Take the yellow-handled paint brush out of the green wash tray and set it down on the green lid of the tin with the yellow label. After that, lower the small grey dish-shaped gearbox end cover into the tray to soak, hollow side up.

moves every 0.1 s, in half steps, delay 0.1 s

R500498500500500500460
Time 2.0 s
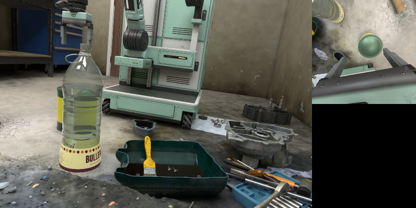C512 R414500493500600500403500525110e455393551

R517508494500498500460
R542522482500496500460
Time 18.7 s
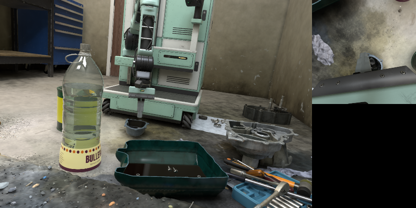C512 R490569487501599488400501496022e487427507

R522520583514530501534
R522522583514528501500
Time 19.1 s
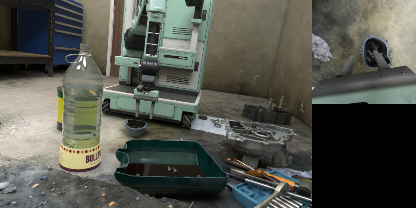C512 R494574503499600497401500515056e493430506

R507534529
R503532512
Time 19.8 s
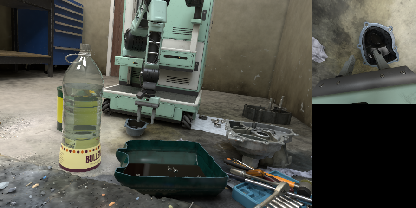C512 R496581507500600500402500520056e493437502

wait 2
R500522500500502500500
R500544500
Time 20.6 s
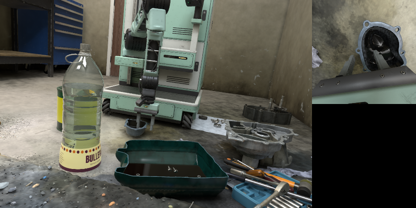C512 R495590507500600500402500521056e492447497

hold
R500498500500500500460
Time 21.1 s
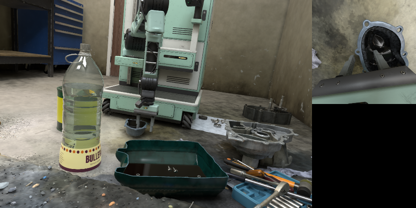C512 R495591507500600500402500521047e492447496

R500498500500500500468
hold
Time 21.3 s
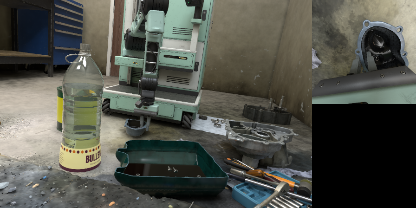C512 R495591507501600500402500521016e492447497

hold
hold
hold
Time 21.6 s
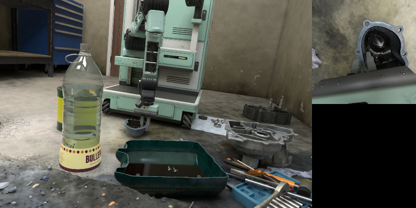C512 R495591507500600500402500521012e492447497

hold
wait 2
R500474500
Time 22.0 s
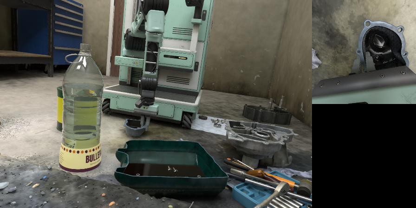C512 R495591507500600500402500521012e492447497

R502446498500498500500
R503422486500494502500
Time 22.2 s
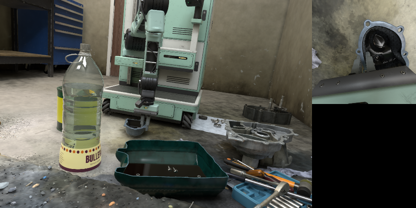C512 R495588507501600500402501521012e492442499

R509412473500490502500
R517418447500486502500
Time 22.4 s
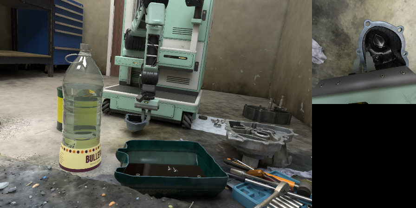C512 R496580505501600500402500518012e493433504

R523436426500486500500
R527460408500486500500
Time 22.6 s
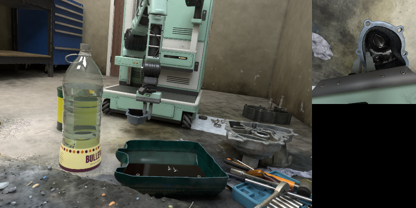C512 R498572499500600500401500513012e495427508

R528476402500486502500
R528482400498484502500
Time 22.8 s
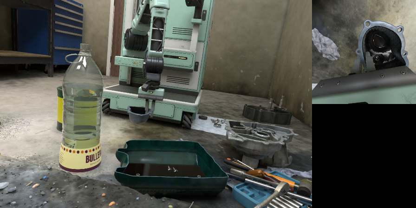C512 R501568489501600501400501508012e496427509

R528484400498486502500
R528484398498486500500
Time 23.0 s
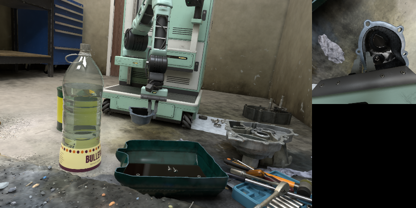C512 R503567479500600501400500503012e498429508

R528484400500486500500
R526484400500486500500
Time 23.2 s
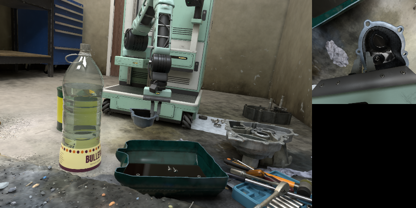C512 R506566468501600501400501498012e498432506

R528484400498488502500
R528484400498486502500
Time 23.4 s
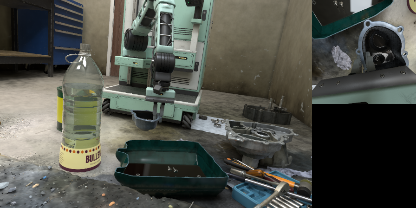C512 R509564458501600501400501493012e499436504

R528484402498486500500
R526486400498486500500
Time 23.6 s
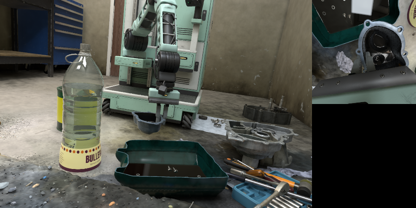C512 R512563448500600501401500488012e499441501

R526490400498486500500
R525508404498486502500
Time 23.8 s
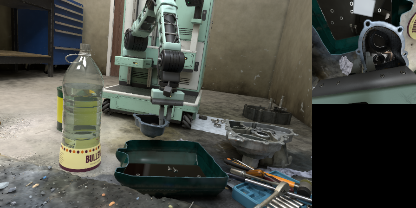C512 R515562438500600501401501483012e499448498

R525528408498486502500
R521558430498488500500
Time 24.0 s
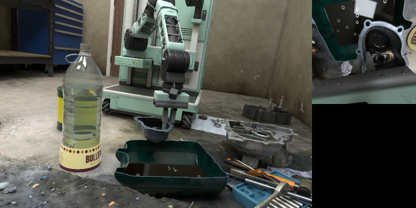C512 R517564428500600501403500478012e499460494

R513578451498488500500
R507586473
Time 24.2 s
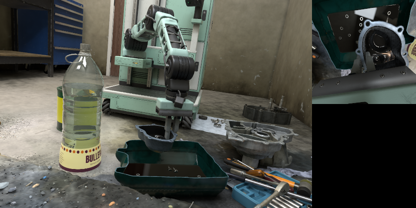C512 R519570421500600501404501474012e498474492

R503578486498496500500
R501562494
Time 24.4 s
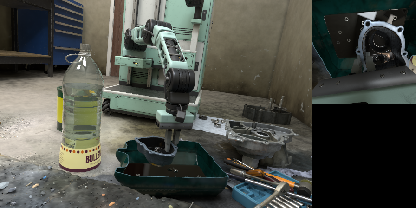C512 R519580419500600501404500471012e498485491

R500550498
R502532500
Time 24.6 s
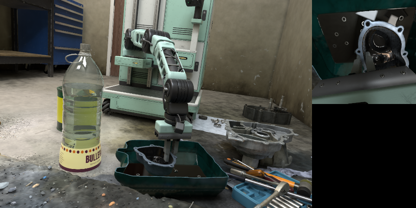C512 R519586418501600501404501471012e497491492

R500518500
R500504498
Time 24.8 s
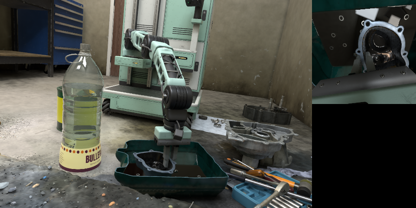C512 R519589418501600501404501471012e497494492

hold
hold
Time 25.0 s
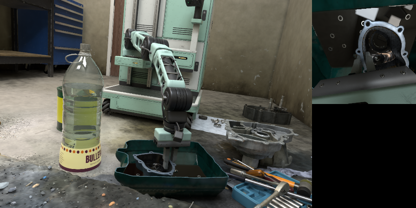C512 R519590418500600500404500471012e498495492

R500500500500500500522
hold
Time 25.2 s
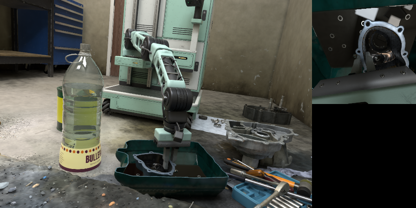C512 R519590418500600500404500471012e498495492

hold
hold
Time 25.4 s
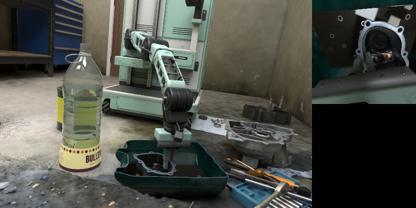C512 R519590418500600500404500471015e498495492

hold
hold
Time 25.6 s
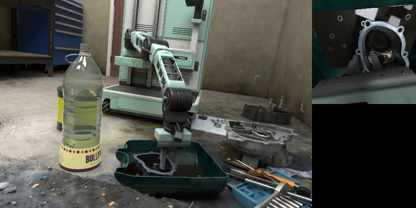C512 R519590418500600500404500471034e497495492

R500494502
R500474502
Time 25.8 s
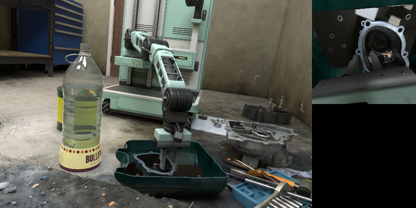C512 R519590418500600500404500471034e497495492

R502450500
R502424498
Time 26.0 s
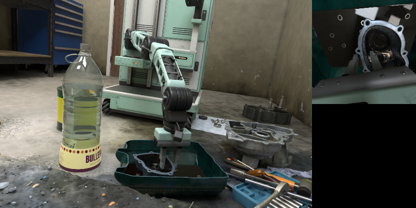C512 R519587418500600500404500471034e498489492

R500412502
R495402510
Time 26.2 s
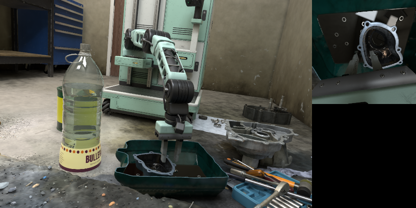C512 R519579418500600500404500471034e498480491

R494404520500500500536
R491412527
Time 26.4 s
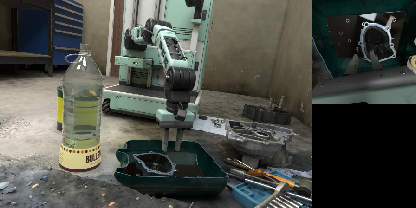C512 R519569420500600500404500471034e498468493

R491426531
R491438529
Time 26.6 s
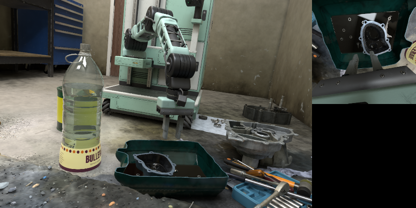C512 R518561423500600500404500471055e498458495

R493452525
R494472516
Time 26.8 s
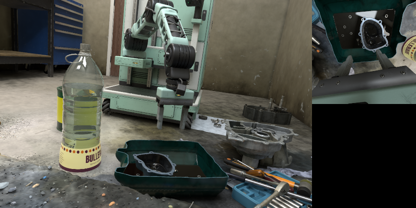C512 R517555425500600500404500471070e497451497

R497488506
hold
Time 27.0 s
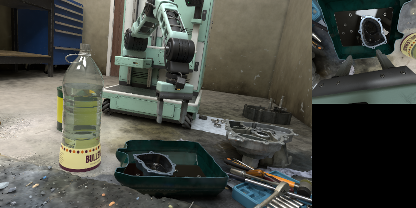C512 R517553427500600500404500471070e497450497

hold
hold
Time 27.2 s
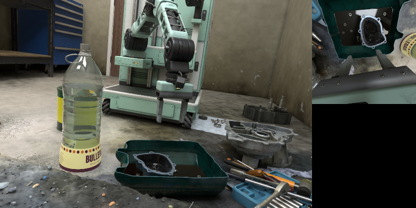C512 R517553427500600500404500471070e497450497

hold
hold
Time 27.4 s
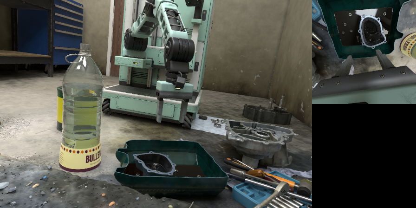C512 R517553427500600500404500471070e497450497

hold
hold
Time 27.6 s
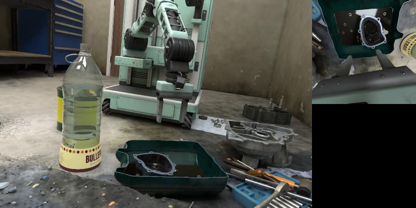C512 R517553427500600500404500471070e497450497

hold
hold
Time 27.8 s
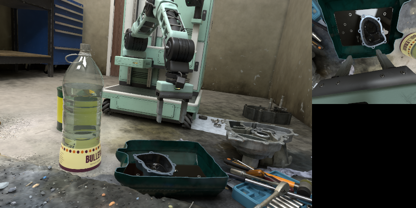C512 R517553427500600500404500471070e497450497

done
